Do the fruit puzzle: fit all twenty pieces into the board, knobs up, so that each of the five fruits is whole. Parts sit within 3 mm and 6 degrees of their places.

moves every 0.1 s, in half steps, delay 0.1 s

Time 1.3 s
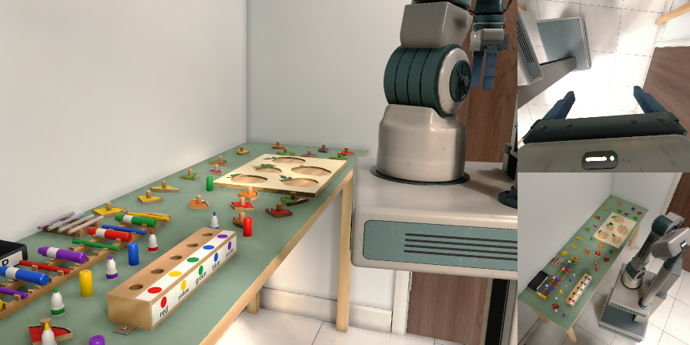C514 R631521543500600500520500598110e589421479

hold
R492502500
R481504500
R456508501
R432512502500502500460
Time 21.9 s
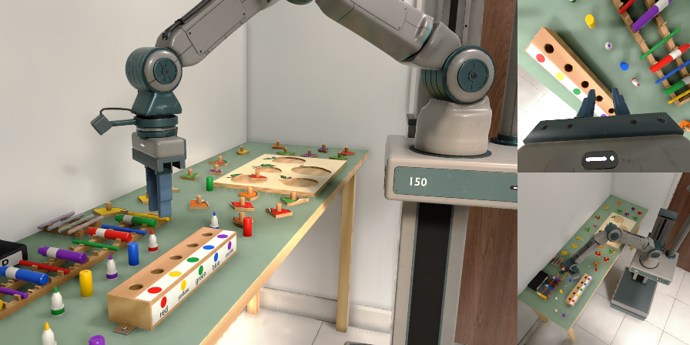C514 R459567452500600500445500584030e521465492

B424501480
R500500500 B425502479
B426502478
B429502480
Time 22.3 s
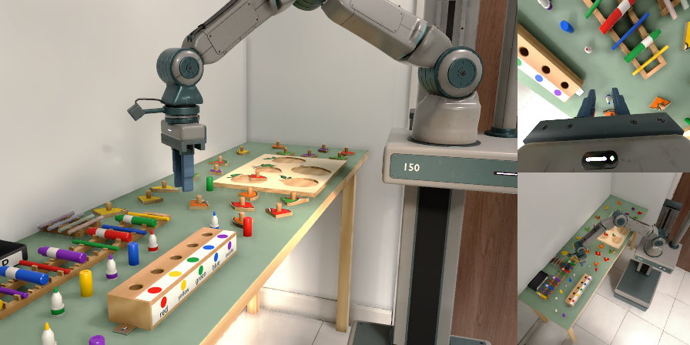C514 R464567491500600500450500587030e528465527

R501500498 B434501484
B438501485
B443501486
B449501486
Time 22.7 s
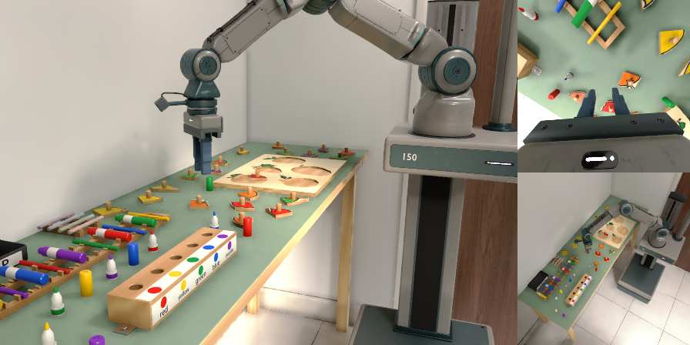C514 R470567523500600500454500589030e535465558

B456501488
B463501490
B470500493
B477500495
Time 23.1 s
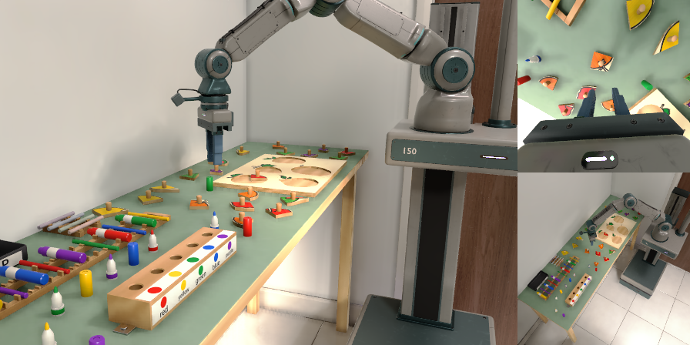C514 R474567546500600500458500591030e541465579

R499500498 B485500497
hold
hold
hold
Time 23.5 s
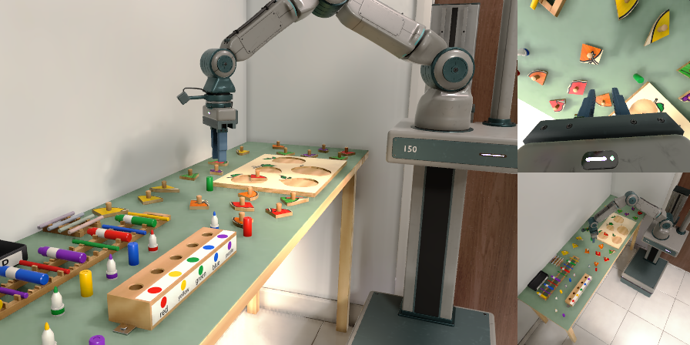C514 R476567551500600500458500591030e544465586

hold
hold
hold
hold
R505502494500504500500
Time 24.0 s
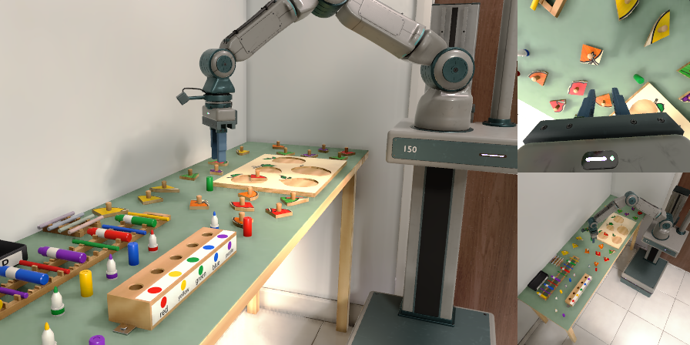C514 R475567551500600500458500591030e544465586

R511508488500510500500
R522514476500524500500
R530520468500538500500
R539528457500552500500
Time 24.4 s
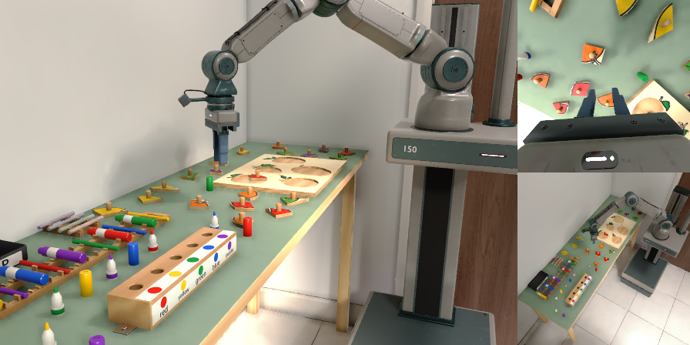C514 R478569548500600500469500595030e545463582

R545534450500560500500
R546536452500558500500
R540536459500550500500
R530538470500536500500
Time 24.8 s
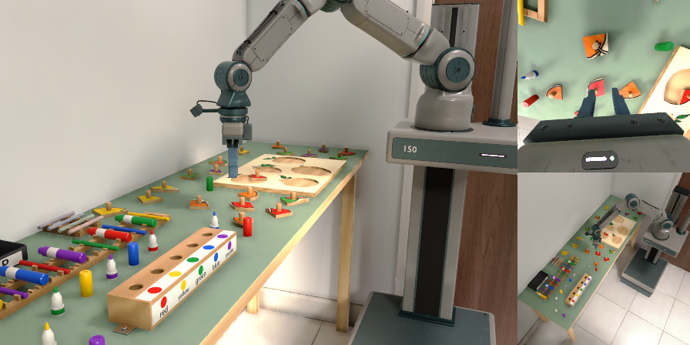C514 R486575540500600500504500600030e546462574

R520536477500524500500
R511528488
R505520496
hold
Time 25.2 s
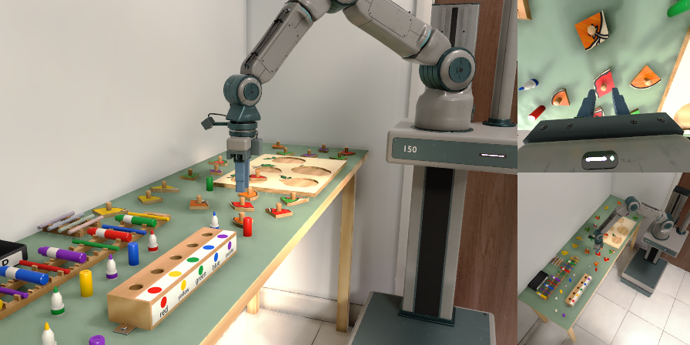C514 R491582535500600500523500597030e547464568

R500504500
hold
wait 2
R498508501
R496516501
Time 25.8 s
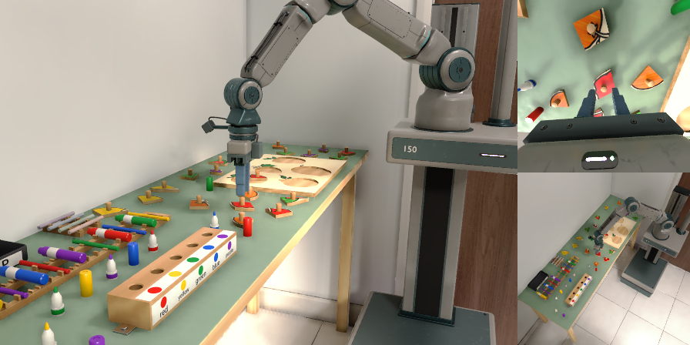C514 R491583535500600500522500597030e546465568

R496524501
R498526501
R500524500
R500518500
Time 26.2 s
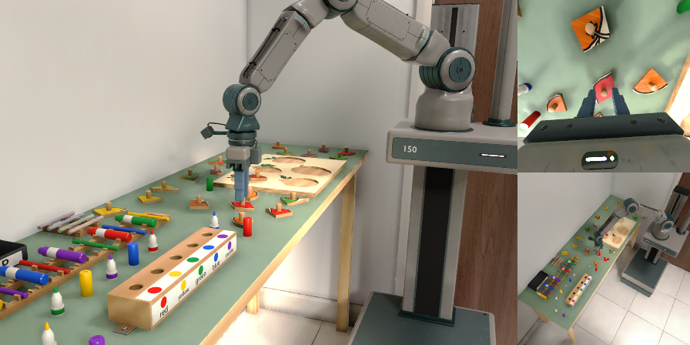C514 R490588535500600500522500597030e544469567

R500508500
hold
hold
R500500500500500500470
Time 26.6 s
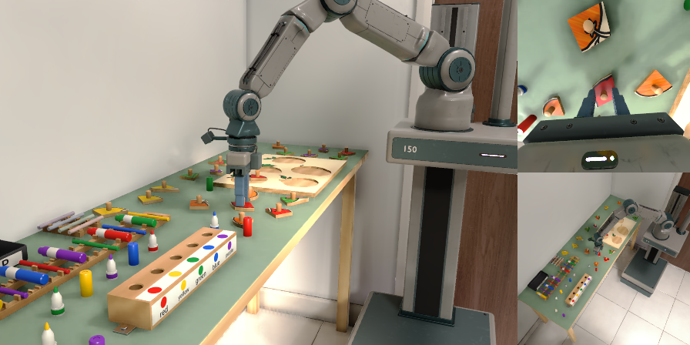C514 R490590535500600500522500597030e544469567

hold
hold
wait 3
R500488500e501494510
R501476504
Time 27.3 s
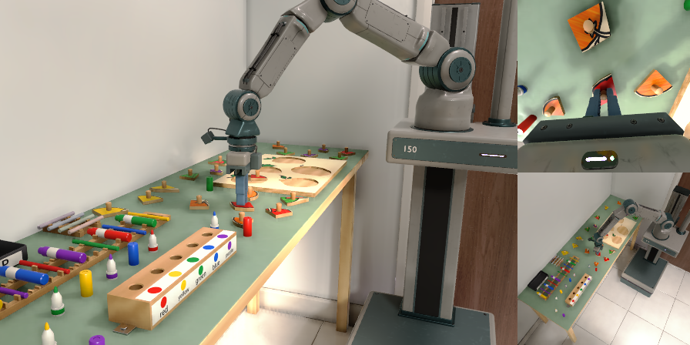C514 R490590535500600500522500597011e544469567

R502454514500492500500
R504440528500482500500
R510440553500462500500
R514450579500444500500
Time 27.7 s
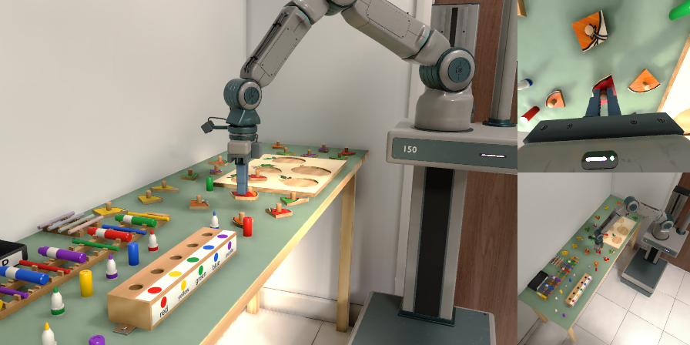C514 R491580539499600500514500599011e547461574

R516468593500432500500
R517480597502428499500
R517492597502426499500
R517496597500426500500e511490589
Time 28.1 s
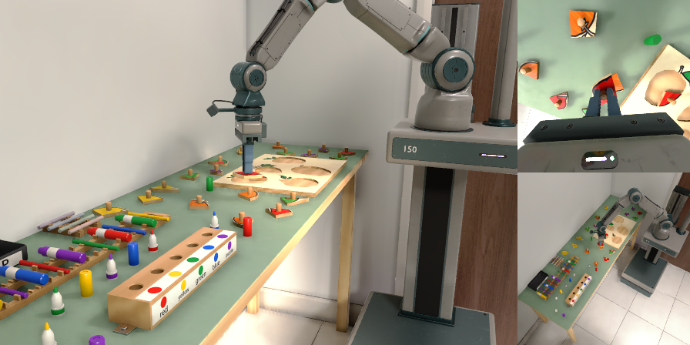C514 R494575555499600500473500596011e550455586

R517502597499426498500e511496591
R517506595500428500500e513500584
R515516583502436499500e510506572
R513524571502446499500e504514560
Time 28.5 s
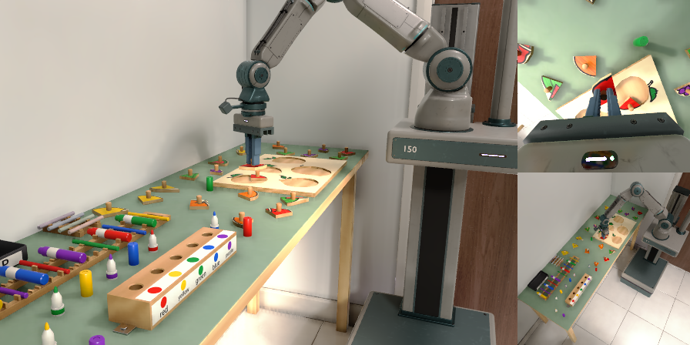C514 R497575575500600500429500570011e552454604

R510536551500462500500
R506542532500480500500
R502538514500492500500
R499524504
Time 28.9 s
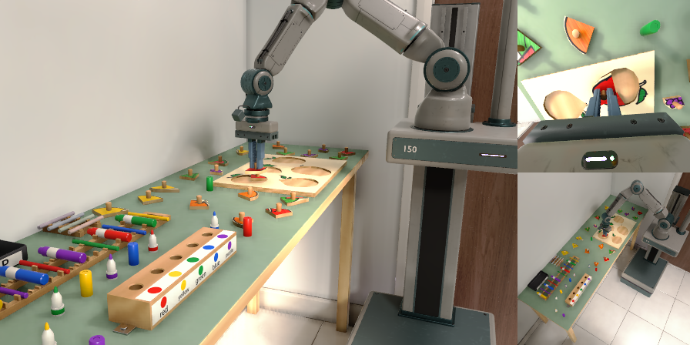C514 R499581586500600500412500547011e552457613

R501512502
hold
hold
hold
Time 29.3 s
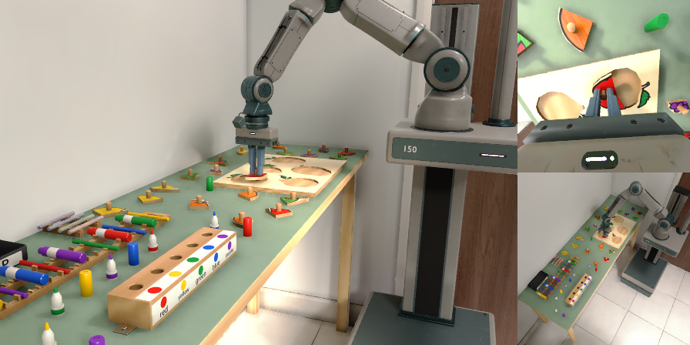C514 R499585587500600500412500547011e550459613

hold
R498504501
R497508503
R497510503
R498508501
R500506500
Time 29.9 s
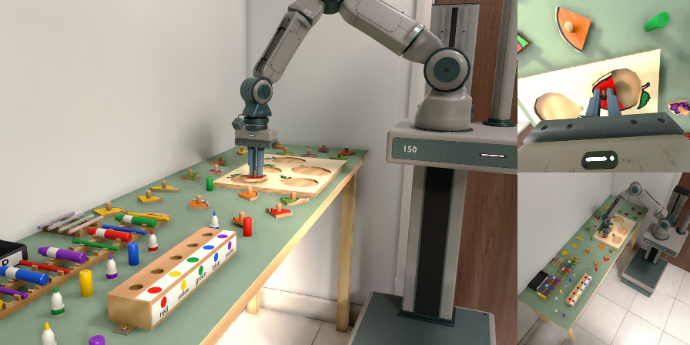C514 R498586587500600500412500547011e549461613

R501506502
R501506504
R502508501
R504508499500498500500
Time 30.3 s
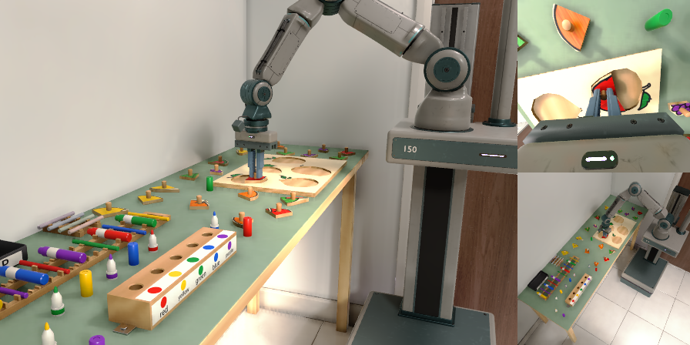C514 R499587588500600500412500547011e549461614

R503508497
hold
hold
R501502498500500500519
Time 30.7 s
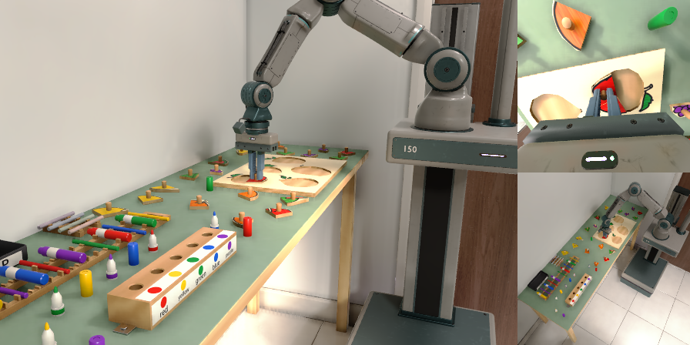C514 R499588587500600500411500546011e549462613

hold
hold
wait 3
R500488500
R501476498
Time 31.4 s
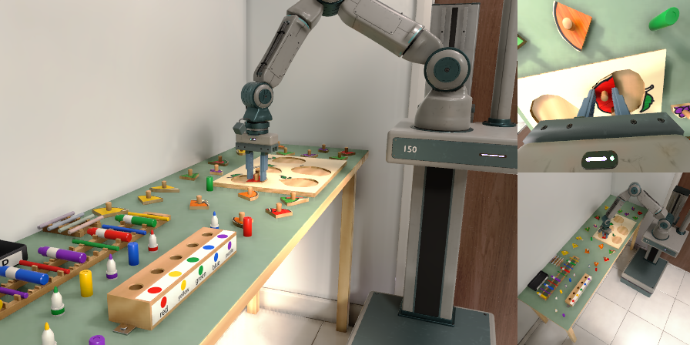C514 R499589587500600500411500546030e548462613

R505462482500508500500
R509454460500520500500
R514456429500538500500
R519468404500554500500
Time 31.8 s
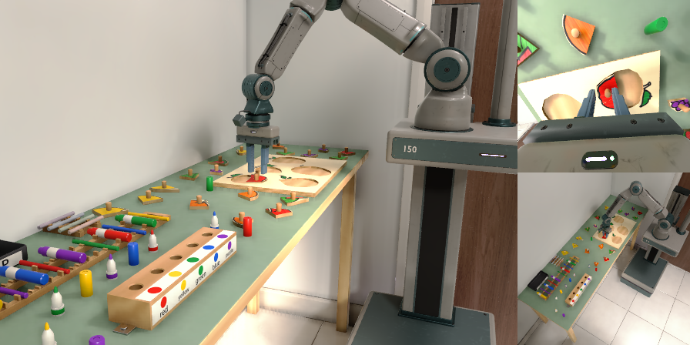C514 R500582584500600500414500551030e551457611

R522484387500564500500
R524494380500568500500e500488404
R525500377500570500500
R525500377499570498500
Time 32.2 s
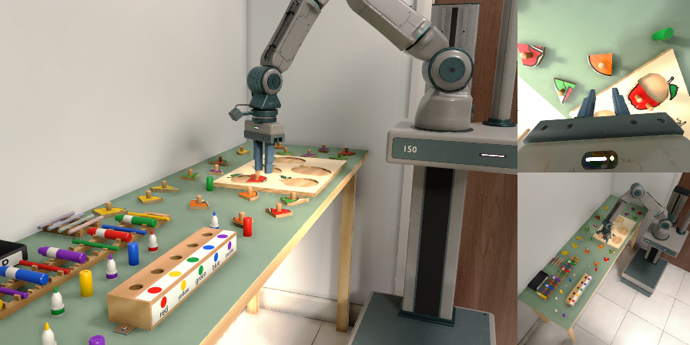C514 R505578559500600500448500585030e552452588

R522500380500568500500
R523500390500564500500
R521504404498556501500
R517508419498546501500
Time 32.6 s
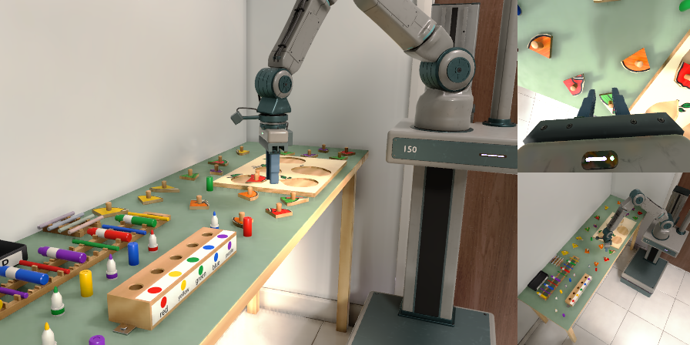C514 R510578536500600501491499600030e555452569

R512516438500534500500
R509524455500522500500
R505524475500512500500
R501520491
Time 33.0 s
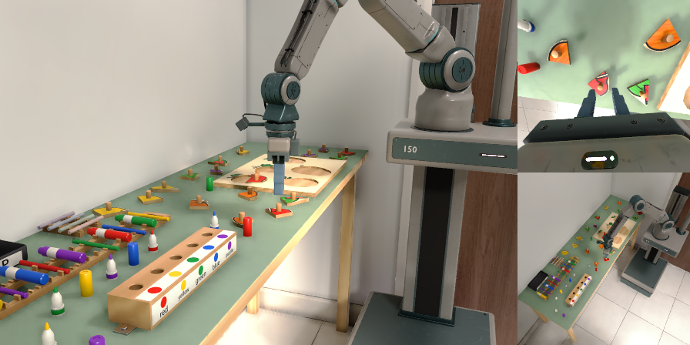C514 R512581524500600500512500599030e556455561

R500510500
R500504500
hold
R500500500
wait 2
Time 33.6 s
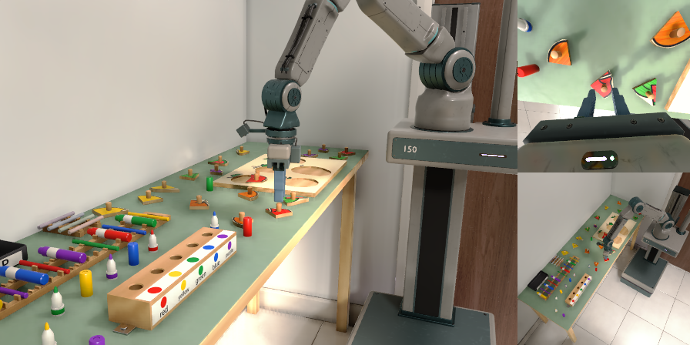C514 R512583523500600500514500599030e555457559

R499508502
R497516503
R497524503
R498526501
R499524498e486518502
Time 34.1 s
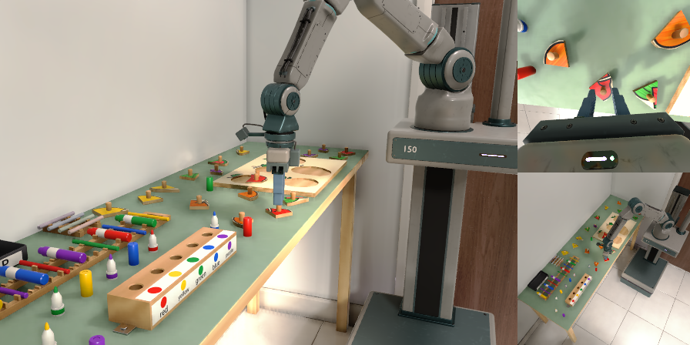C514 R512586524500600500514500599030e554459559

R500518500e489514504
R500510500e494506502
Re499502498
hold
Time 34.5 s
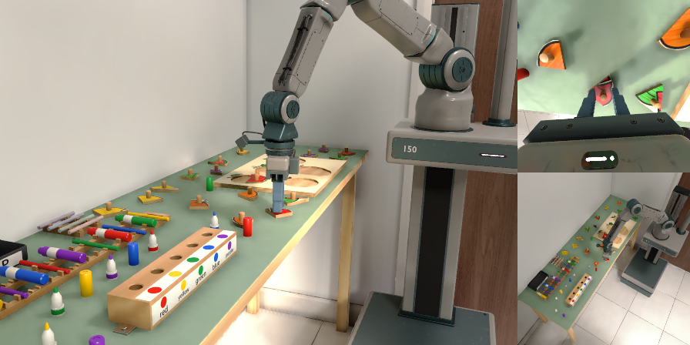C514 R512590524500600500514500599030e552461559

R500500500500500500470
hold
hold
hold
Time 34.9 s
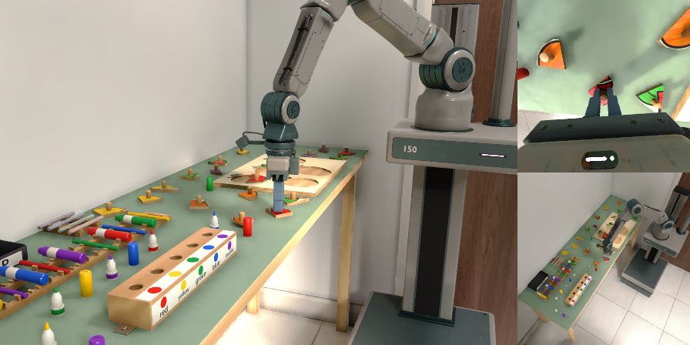C514 R512590524500600500514500599011e552461559

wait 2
R501488502
R499474504
R495452516500496500500
R489440533500488500500
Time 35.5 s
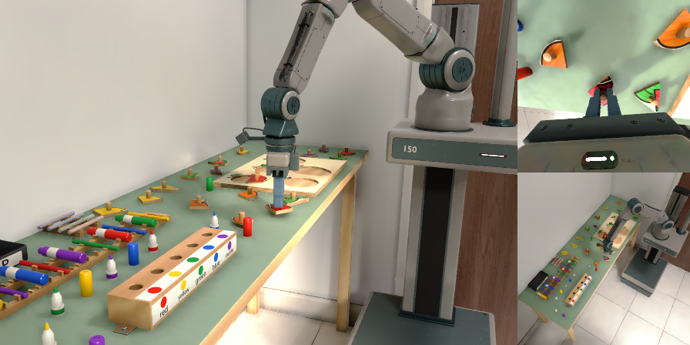C514 R511585525500600500513500599011e553458561

R480440565500476500500
R474450594499464498500
R466468613499456498500
R464482620500454500500
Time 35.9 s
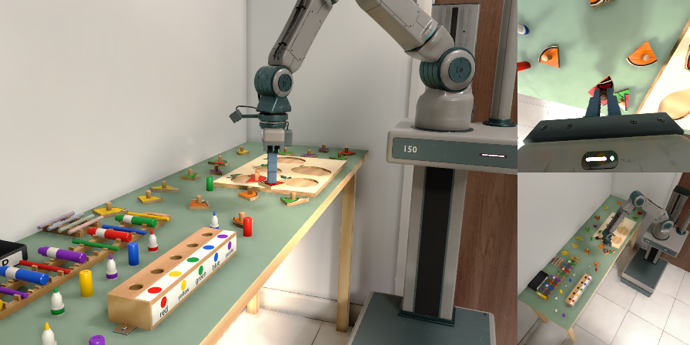C514 R507576539500600500495500600011e555452571

R462494622500452500500
R462498622500452500500
R463500624500452500500
R465500624502452501500e498514595
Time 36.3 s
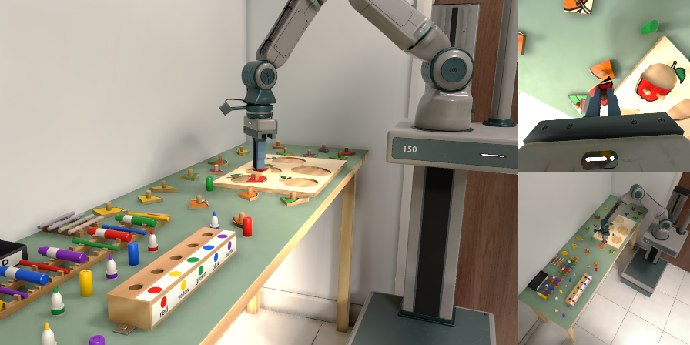C514 R499574563500600500462500593011e553451590

R466500621502452501500e499520592
R465504617500454500500e499524586
R467512602500460500500e497528572
R474526585500466500500
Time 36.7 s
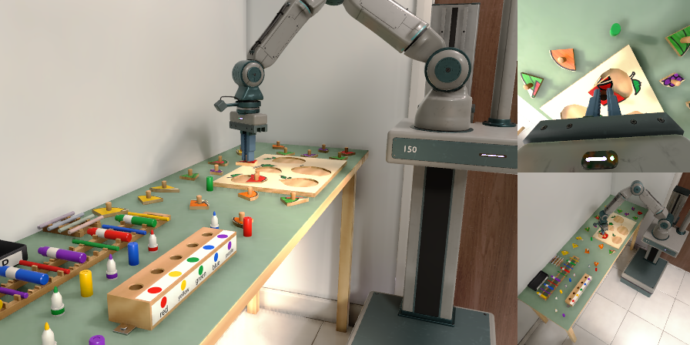C514 R492575588500600500434500575011e552455608

R483538560501478502500
R490544536501488502500
R494536514
R499526504
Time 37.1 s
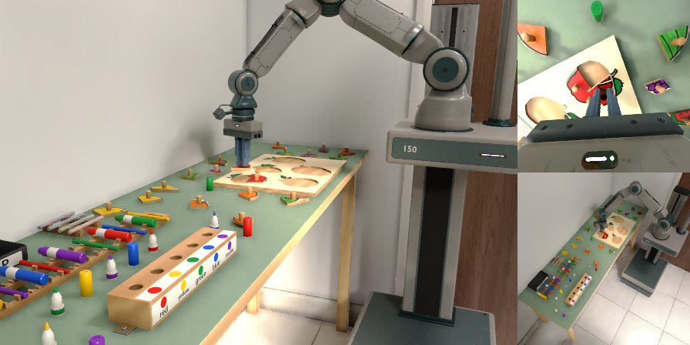C514 R489583599500600500424500565011e549463618

R500512500
hold
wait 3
R500502500
R499506498
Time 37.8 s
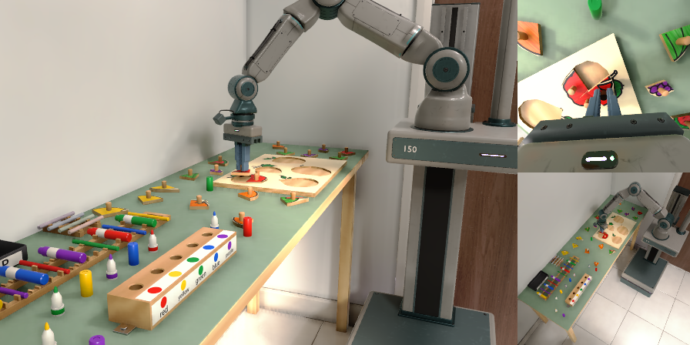C514 R489585599500600500424500565011e549464617

R499510498
R500510500500498500500
R502506499
R506504498
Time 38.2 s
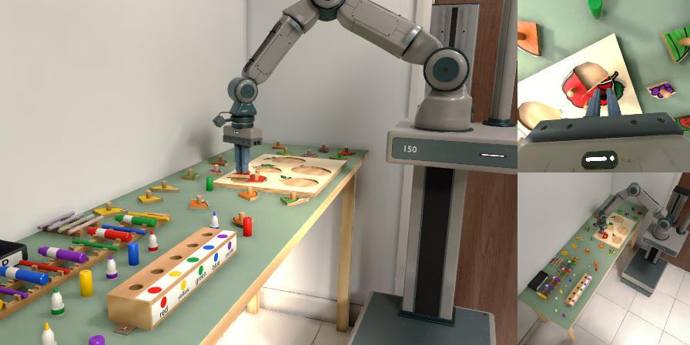C514 R489587599500600500424500565011e548465617

R506504498
R502508499
R499508502
R499508502
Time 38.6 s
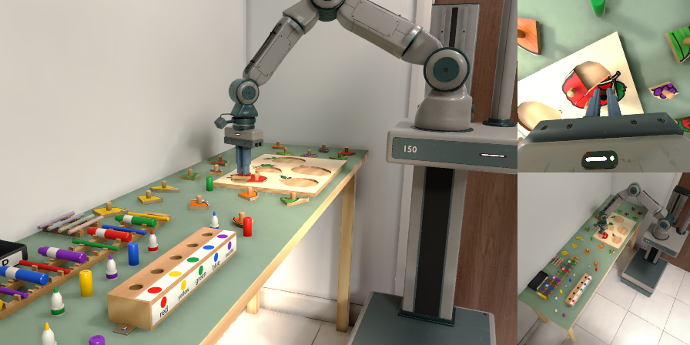C514 R489588598500600500424500565011e548465617

hold
hold
hold
R500500500500500500519
hold
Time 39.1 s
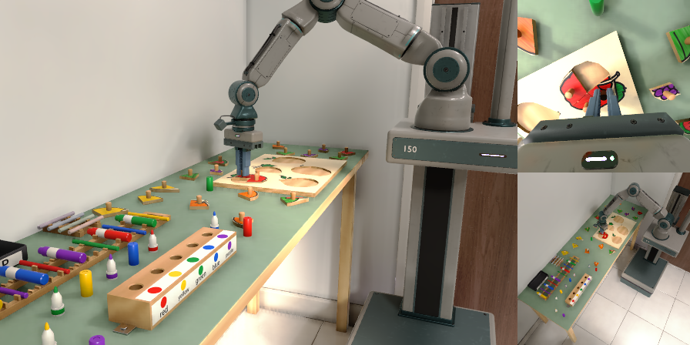C514 R489589599500600500424500565011e547466617

hold
hold
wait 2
R500488500
R499474504500502500500
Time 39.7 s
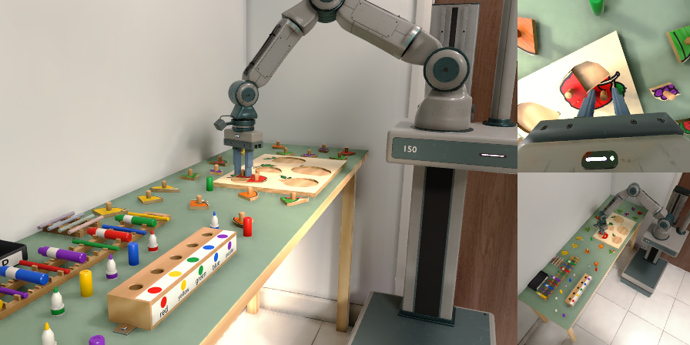C514 R489588599500600500424500565030e547466617

R492458523500512500500
R483450547500524500500
R472458580500544500500
R463472603499560498500
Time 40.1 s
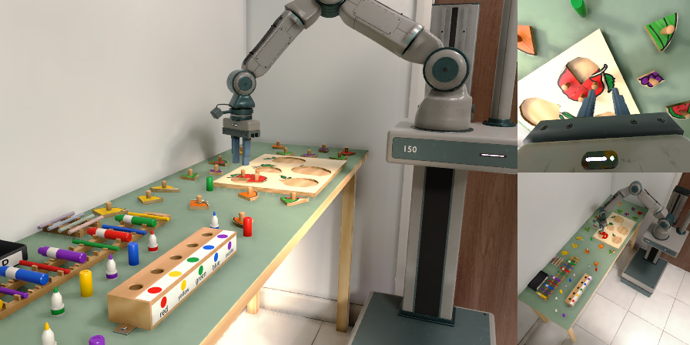C514 R487580605499600500432500573030e550462619

R458488622499568498500
R453496625500570500500e493542540
R455500625500570500500
R457502620500568500500
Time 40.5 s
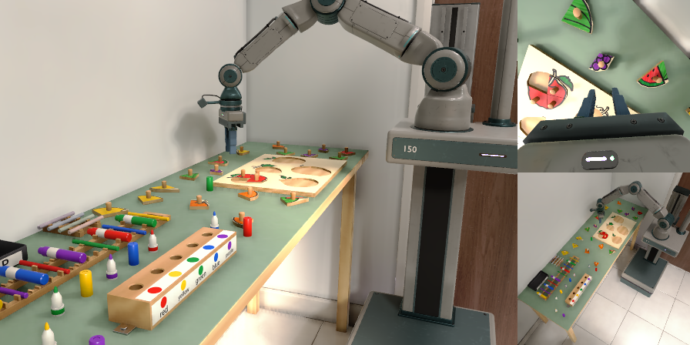C514 R478578629500600500473500596030e550467626

R462504608500562500500
R467506592501552502500
R476514570501538502500
R482524551501526502500
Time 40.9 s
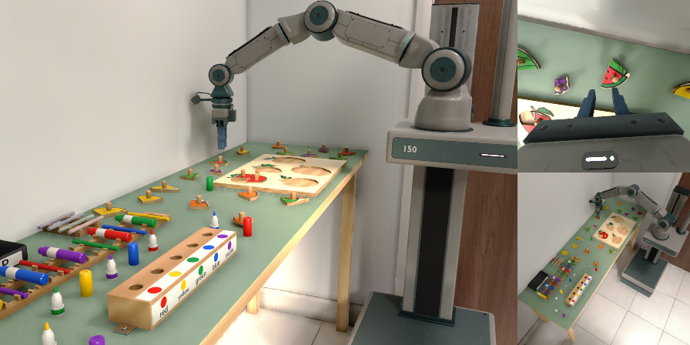C514 R470579651500600500516500599030e546482632

R490526528502514499500
R495522512
R498512501
hold
